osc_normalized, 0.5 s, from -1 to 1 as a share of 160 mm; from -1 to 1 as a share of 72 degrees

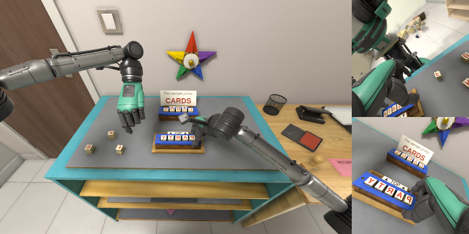R 471 -56 53, -2 23 -97, 100 0 -2, 26, tips 15 18 124, 15 74 125, 6 44 73, -10 40 65, -22 39 59. L 462 158 141, -3 -2 -100, 100 0 -3, 32, tips 15 -14 124, 15 -79 125, 6 -44 74, -10 -40 66, -21 -39 59. Base. Head 1 36. Camera 145 2 474, 73 2 -69, 2 -100 0

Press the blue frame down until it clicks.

[0.003, 0.000, 0.024, 0.000, 0.000, 0.000, 0.78, 0.005, 0.027, -0.008, 0.002, -0.032, -0.007, 0.000, 0.001, -0.026, 0.001, 0.000, -0.026, -0.003, 0.004, -0.019, 0.000, 0.000, 0.000, 0.000, 0.000, 0.000, 0.33, 0.000, 0.000, 0.000, 0.000, 0.000, 0.000, 0.000, 0.000, 0.000, 0.000, 0.000, 0.000, 0.000, 0.000, 0.000, 0.000, 0.000, 0.000, 0.000, 0.000]
